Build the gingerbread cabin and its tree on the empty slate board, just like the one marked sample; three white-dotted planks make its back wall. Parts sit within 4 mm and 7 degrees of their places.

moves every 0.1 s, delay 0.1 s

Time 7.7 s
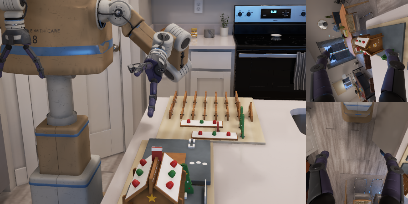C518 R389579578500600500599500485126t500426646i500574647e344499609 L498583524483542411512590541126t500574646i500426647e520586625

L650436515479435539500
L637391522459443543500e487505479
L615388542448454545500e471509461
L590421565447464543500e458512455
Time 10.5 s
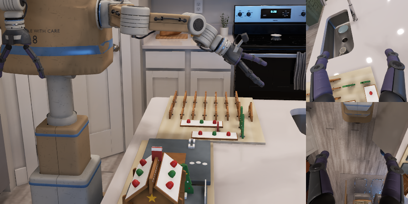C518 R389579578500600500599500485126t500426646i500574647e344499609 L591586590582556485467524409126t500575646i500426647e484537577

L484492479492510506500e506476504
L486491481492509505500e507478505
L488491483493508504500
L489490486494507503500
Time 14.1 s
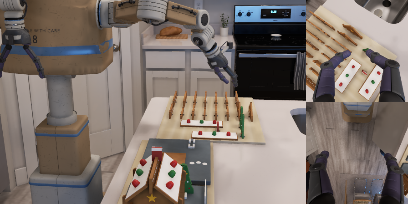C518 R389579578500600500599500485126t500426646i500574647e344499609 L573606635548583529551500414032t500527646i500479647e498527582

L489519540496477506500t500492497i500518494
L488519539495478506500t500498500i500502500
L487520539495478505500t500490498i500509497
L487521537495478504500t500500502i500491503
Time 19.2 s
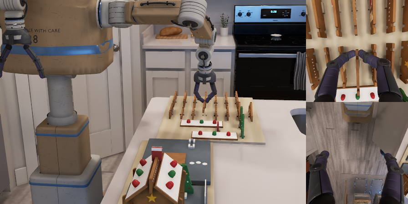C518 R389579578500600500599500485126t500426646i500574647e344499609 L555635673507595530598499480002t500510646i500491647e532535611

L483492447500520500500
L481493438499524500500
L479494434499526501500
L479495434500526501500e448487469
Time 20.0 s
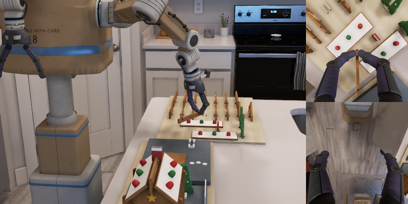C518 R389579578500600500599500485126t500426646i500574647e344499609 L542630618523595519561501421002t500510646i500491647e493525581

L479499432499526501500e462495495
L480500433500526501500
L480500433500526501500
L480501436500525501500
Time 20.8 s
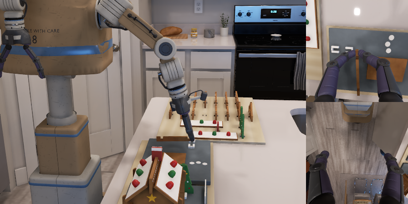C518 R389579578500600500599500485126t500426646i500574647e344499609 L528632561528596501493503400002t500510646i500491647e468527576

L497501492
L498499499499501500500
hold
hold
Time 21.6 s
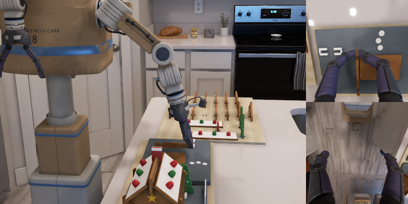C518 R389579578500600500599500485126t500426646i500574647e344499609 L527635556528596498486502401002t500510646i500491647e468531576

L500506502e500511499
L499504502e501507499
L499503502500500501500e502506499
L498502500e502505499
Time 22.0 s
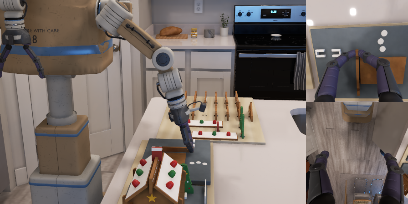C518 R389579578500600500599500485126t500426646i500574647e344499609 L527639557528596498486502401002t500510646i500491647e468535575

L499501500e501504499
L499499500e503501500
hold
L499499502
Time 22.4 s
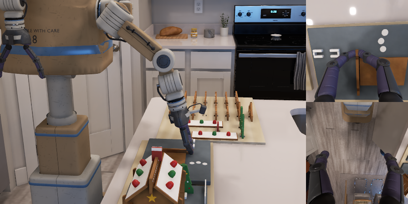C518 R389579578500600500599500485126t500426646i500574647e344499609 L527640556527596498486502401002t500510646i500491647e469536575

hold
L499498501
hold
hold
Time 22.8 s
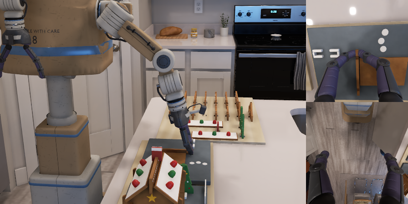C518 R389579578500600500599500485126t500426646i500574647e344499609 L527640556527596498486502401002t500510646i500491647e469536575

Lt500494497i500511495
Lt500498499i500504499
Lt500501500i500499500
Lt500503500i500497500
Lt500505500i500495500
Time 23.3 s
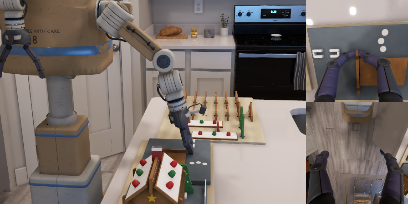C518 R389579578500600500599500485126t500426646i500574647e344499609 L527640556527596498486502401004t500511646i500490647e469536575

Lt500509500i500491500
Lt500506500i500493500
hold
hold
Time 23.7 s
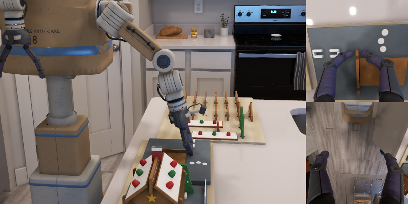C518 R389579578500600500599500485126t500426646i500574647e344499609 L527640556527596498486502401020t500519646i500483647e469536575

hold
L499497502
L499491502
L500485504500499499500
L500483514500495499500
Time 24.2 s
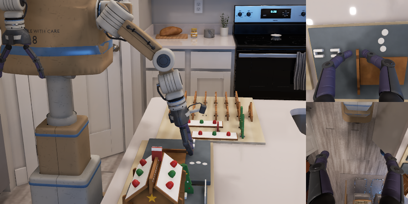C518 R389579578500600500599500485126t500426646i500574647e344499609 L527639556527596498486502401021t500519646i500481647e468535575

L501483527500491500500
L502486541500486500500
L503488554500481500500
L504490563500478499500
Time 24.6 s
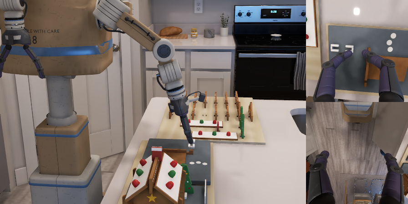C518 R389579578500600500599500485126t500426646i500574647e345499609 L527632567528596501500502400021t500519646i500481647e466529576

L505492568500475499500e513491501
L505494570501474500500
L505495570501475500500
L505496570501475499500
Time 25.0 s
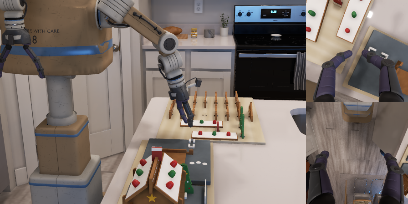C518 R389579578500600500599500485126t500426646i500574647e345499609 L528629596526596511535501407021t500519646i500481647e471525577

L504498572501474499500
L505499571501474499500e551507508
L505500570500475500500e558508513
L505501571500475500500e562514521
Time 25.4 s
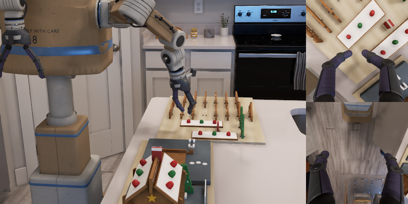C518 R389579578500600500599500485126t500426646i500574647e344499609 L530629628521596521568501427021t500519646i500481647e489527579

L505502569501475499500e561515530
L504503569501475499500
L504504566501476500500
L504506558501480500500
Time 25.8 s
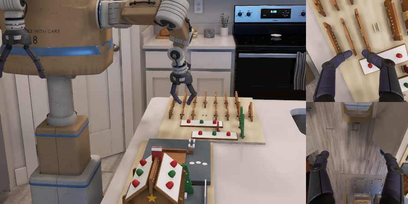C518 R389579578500600500599500485126t500426646i500574647e344500609 L531631658513595527591500458021t500519646i500481647e517533594

L503508546501484499500
L501508529500490499500
L500508517500494499500
L499505508
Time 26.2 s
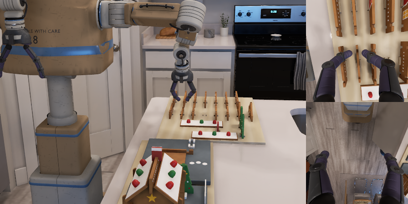C518 R389579578500600500599500485126t500426646i500574647e344500609 L532634677506595530598500481021t500519646i500481647e532539611

L499500503501499500500
hold
L500499501
hold
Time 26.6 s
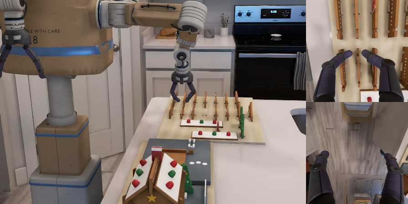C518 R389579578500600500599500485126t500426646i500574647e344500609 L531636680505595531599500484021t500519646i500481647e533539613

hold
L499503501499500500500
L500508500
L500512501
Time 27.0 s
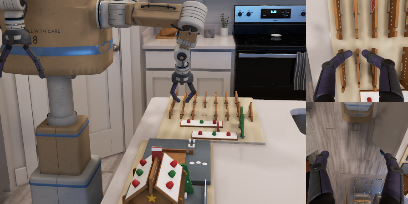C518 R389579578500600500599500485126t500426646i500574647e344500609 L532637680505595530599500484021t500519646i500481647e533540614

L500514501
L499512501
L499509501
L499504501
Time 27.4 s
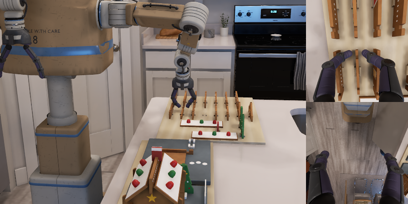C518 R389579578500600500599500485126t500426646i500574647e344500609 L532643680505595530599500484021t500519646i500481647e535541617

L499501501
hold
hold
Lt500495500i500506500
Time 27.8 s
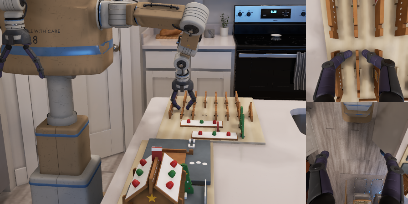C518 R389579578500600500599500485126t500426646i500574647e344500609 L532645680505595530599500484021t500519646i500481647e535541617

hold
Lt500495500i500506500
Lt500495500i500506500
Lt500495500i500506500
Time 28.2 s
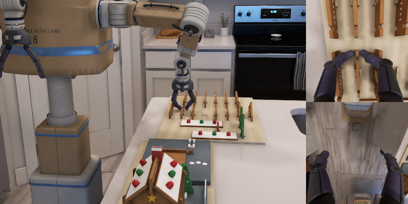C518 R389579578500600500599500485126t500426646i500574647e344500609 L532645680505595530599500484011t500514646i500487647e535541617

Lt500495500i500506500
Lt500499500i500502499
Lt500496498i500507497
Lt500493496i500511494
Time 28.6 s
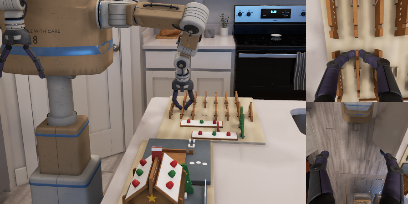C518 R389579578500600500599500485126t500426646i500574647e344500609 L532645680505595530599500484004t500511647i500490647e535541617

Lt500491496i500514494
L499498501i500513494
L499494501i500513494
L499489501
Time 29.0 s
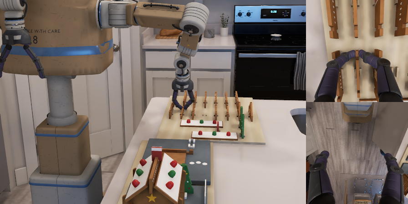C518 R389579578500600500599500485126t500426646i500574647e344500609 L532644680505595530599500484002t500510646i500491647e535541617

L499486501
L499485501
L500486501
L499488502
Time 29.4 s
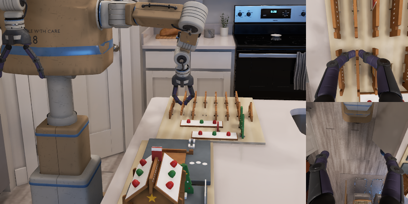C518 R389579578500600500599500485126t500426646i500574647e344500609 L532639680505595531599500484002t500510646i500491647e534540614

L499493502
hold
hold
hold
L499493495500502500500
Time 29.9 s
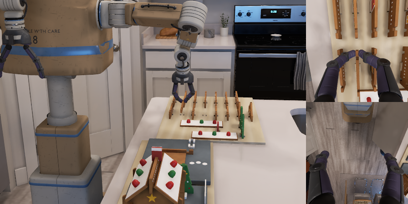C518 R389579578500600500599500485126t500426646i500574647e344500609 L532637680505595530599500484002t500510646i500491647e533539613

L497487486500505500500
L495486472499509500500
L494487459499512500500
L493489445500516500500
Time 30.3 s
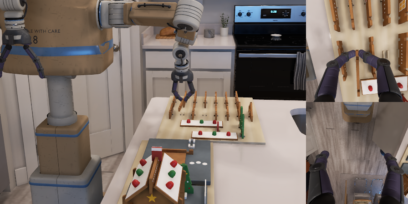C518 R389579578500600500599500485126t500426646i500574647e344500609 L531632670508595529597500474002t500510646i500491647e528537606

L492491436500519501500
L492492431499520501500
L492493431499520501500
L492495430500521500500
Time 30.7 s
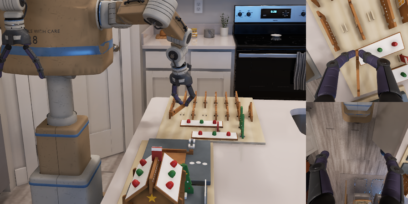C518 R389579577500600500599500485126t500426646i500574647e344500609 L530629640515595526585501448002t500510646i500491647e504530585

L492496430500521500500e438487487
L491497428499521501500
L492498429499521501500
L492498430499521500500
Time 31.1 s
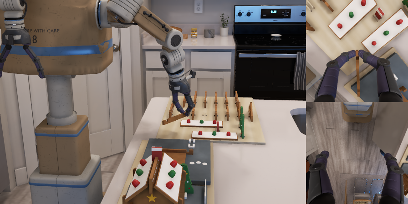C518 R389579578500600500599500485126t500426646i500574647e345499609 L528628608522596520564501424002t500510646i500491647e477524577

L492498428499521500500
L491500429499521501500e485503500
L491501429499522501500e494506499
L493501431499521500500e502510498
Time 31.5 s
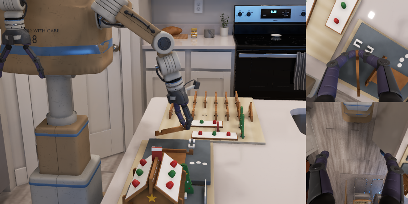C518 R389579578500600500599500485126t500426646i500574647e345499609 L525628576526596512537502407002t500510646i500491647e465524577

L492502429499521500500e509515497
L493503430499521501500e516519496
L493504434499520501500e525525497
L494507442499517501500e531531498
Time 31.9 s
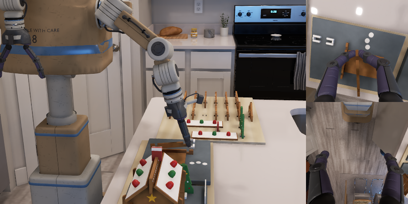C518 R389579578500600500599500485126t500426646i500574647e344499609 L523630544528596504506503400002t500510646i500491647e468530576

L496508454499514500500
L497508471499510500500
L499507484498506500500
L500504495
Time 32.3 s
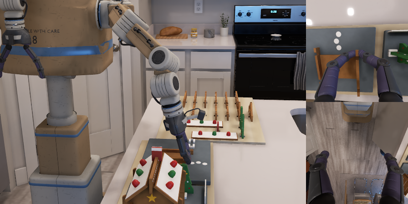C518 R389579577500600500599500485126t500426646i500574647e344499609 L522634525528596500487504401002t500510646i500491647e480542576

hold
hold
hold
hold
hold
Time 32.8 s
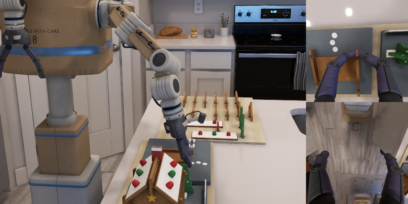C518 R389579578500600500599500485126t500426646i500574647e344499609 L522635524528596498486502401002t500510646i500491647e482545577

hold
L499497504
hold
hold
hold
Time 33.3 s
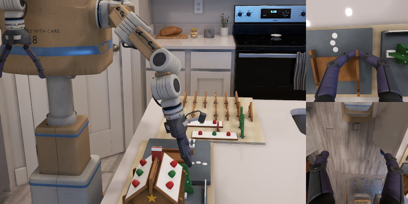C518 R389579578500600500599500485126t500426646i500574647e344499609 L523635524528596498486502401002t500510646i500491647e482545577

L499501503
L499504502
L498505502
L498505503
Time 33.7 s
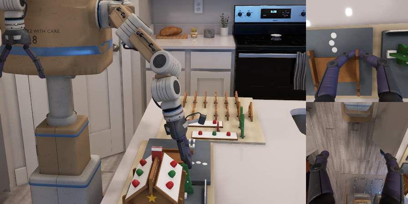C518 R389579578500600500599500485126t500426646i500574647e344499609 L522637524528596498486502401002t500510646i500491647e483546577

L499504503499501500500
L499503503
L498502503
L499501504
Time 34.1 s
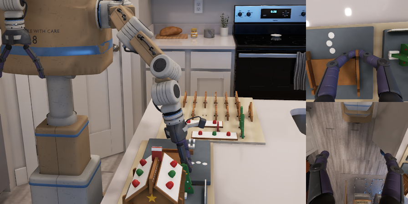C518 R389579578500600500599500485126t500426646i500574647e344499609 L522639524528596497485502401002t500510646i500491647e484548577

L499501504
L498500504
hold
L498498504
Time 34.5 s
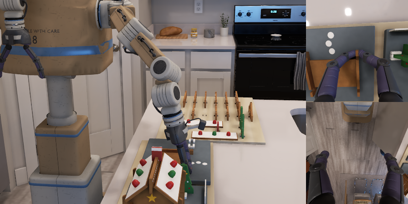C518 R389579578500600500599500485126t500426646i500574647e344499609 L523640524528596497485502401002t500510646i500491647e484549577

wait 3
Lt500496498i500506497
Lt500501500i500501500
Lt500502500i500498500
Lt500504500i500496500
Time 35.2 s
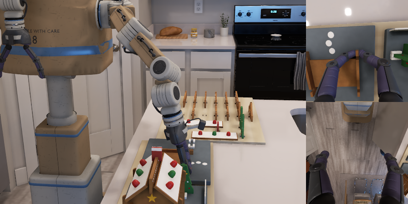C518 R389579578500600500599500485126t500426646i500574647e344499609 L522641524528596497485501401004t500511646i500490647e483549577

Lt500508500i500491500
hold
Lt500504500
hold
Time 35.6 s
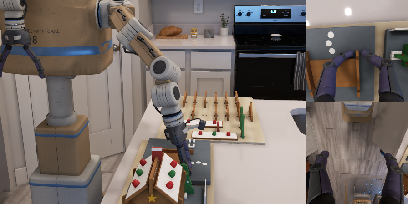C518 R389579578500600500599500485126t500426646i500574647e344499609 L522641524528596497485502401020t500519646i500483647e483549577

L499493503
L499486503
L499483509500498500500
L501483519500496500500e485486497
